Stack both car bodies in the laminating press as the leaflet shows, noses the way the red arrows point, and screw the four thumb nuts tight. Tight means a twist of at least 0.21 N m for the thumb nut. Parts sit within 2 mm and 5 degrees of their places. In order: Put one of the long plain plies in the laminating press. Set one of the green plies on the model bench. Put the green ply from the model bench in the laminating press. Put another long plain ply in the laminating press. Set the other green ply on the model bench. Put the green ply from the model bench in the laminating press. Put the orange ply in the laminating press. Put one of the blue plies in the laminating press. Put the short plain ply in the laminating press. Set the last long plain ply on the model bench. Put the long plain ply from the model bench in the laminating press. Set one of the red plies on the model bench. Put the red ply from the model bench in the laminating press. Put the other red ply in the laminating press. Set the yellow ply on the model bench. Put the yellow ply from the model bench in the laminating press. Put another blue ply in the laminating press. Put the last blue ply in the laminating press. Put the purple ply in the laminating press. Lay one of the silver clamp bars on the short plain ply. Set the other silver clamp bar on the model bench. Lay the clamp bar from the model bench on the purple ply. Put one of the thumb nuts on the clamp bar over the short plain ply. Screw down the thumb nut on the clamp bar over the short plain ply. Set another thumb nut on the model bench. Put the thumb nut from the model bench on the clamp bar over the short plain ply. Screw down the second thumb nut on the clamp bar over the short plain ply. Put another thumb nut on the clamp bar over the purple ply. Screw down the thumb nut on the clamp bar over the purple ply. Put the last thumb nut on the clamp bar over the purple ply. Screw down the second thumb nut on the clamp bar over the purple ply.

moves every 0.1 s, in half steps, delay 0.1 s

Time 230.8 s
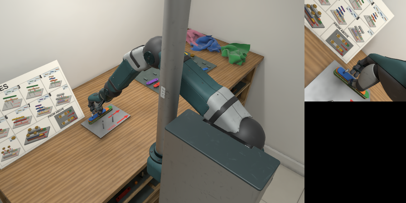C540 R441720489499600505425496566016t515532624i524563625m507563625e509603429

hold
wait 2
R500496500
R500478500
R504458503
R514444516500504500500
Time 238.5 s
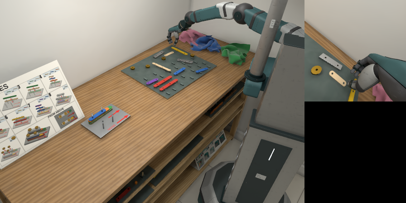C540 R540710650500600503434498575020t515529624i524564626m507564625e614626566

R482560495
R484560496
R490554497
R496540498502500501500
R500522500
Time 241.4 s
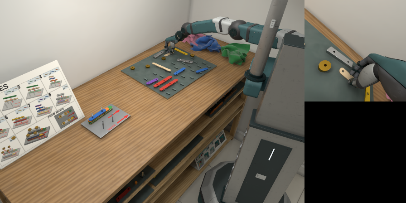C540 R536726649500600504433497574008t515535625i524558626m507560626e612645565

R502510501t501510497i499495499m500494498
Rt501511497m500493498
R503512499t501512496i499495498m500493497
hold
hold
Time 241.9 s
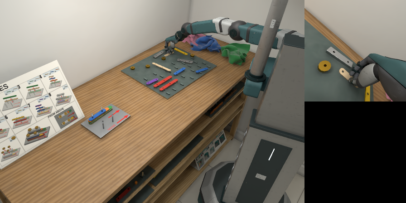C540 R536726649499600504433497575004t515538624i524556625m506559626e612646565

hold
hold
R501510498
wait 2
R500494500
R501484498
R499458497
R498436487500498500500
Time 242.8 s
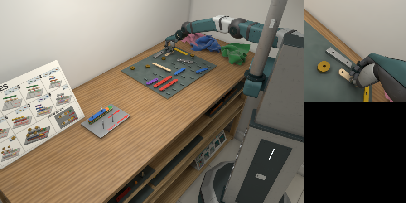C540 R536722649500600504433497575004t514538624i524555625m507559626e612640565

R490440456500494500500
R482460420500490500500
R478478397498486499500
R476486392498486499500
R474490391498486499500
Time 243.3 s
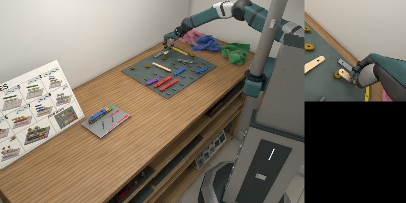C540 R532713633500600504428497569004t514538624i524555625m507559626e610618560

R473492390498484499500
R474492388498484499500
R474492388500484500500
R474490388500484500500
R474490388498482499500
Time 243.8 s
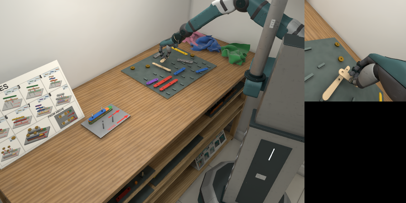C540 R525711605499600504419497558004t514538624i524555625m507559626e606603549

R473492390498482499500
R474492391498482499500
R475492394498484499500
R477492399498484499500
R480494414500486500500
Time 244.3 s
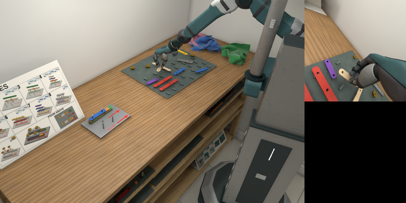C540 R518708577499600503411497545004t514538624i524555625m507559626e602595537

R484494437500490500500
R490498463500494500500
R497500485
hold
hold
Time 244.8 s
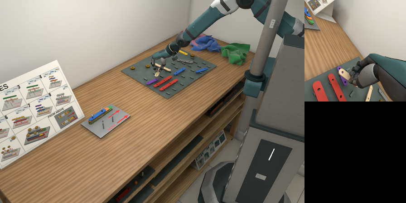C540 R515708566498600503408497539004t514538624i524555625m507559626e601593531

B500500496
B500500483
B500500464
R503500504 B500500448
B500500438
B500500434
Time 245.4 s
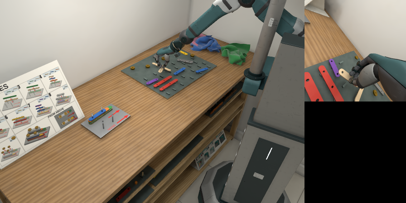C540 R525708582499600504413497549004t514538624i524555625m507559626e607593539

B500500436
B500500445
B500500460
B500500479
R498500498 B498500494
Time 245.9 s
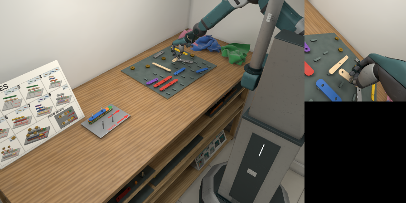C540 R546708606500600504424497565004t514538624i524555625m507559626e617593547

B493500500
B486500501
B479500501
B473500501
B466500500
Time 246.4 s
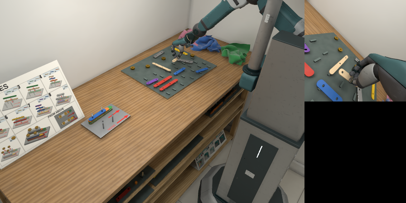C540 R542708602500600504424497565004t514538624i524555625m507559626e611593541

B459500500
R498498498 B453500499
B448500499
B444500500
B439500500
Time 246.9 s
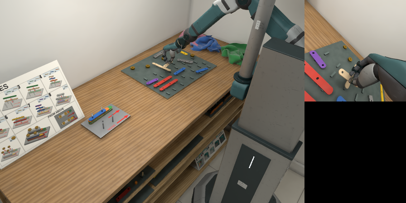C540 R526708584500600504424497565004t514538624i524555625m507559626e595593522

B435500500
B431500500
B428500500
B427500499
B426500499
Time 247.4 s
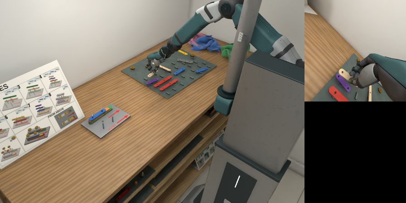C540 R503707557500600504424497565004t514538624i524555625m507559626e571593495

B425500500
B424500500
B425500500
B427500500
B429500500
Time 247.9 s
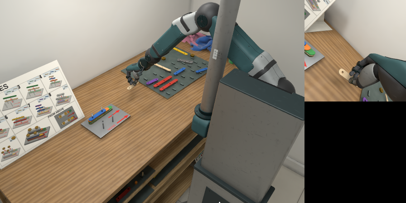C540 R477707528500600504424497565004t514538624i524555625m507559626e545593465

B431500499
B435500499
B439500500
B443500500
B448500500
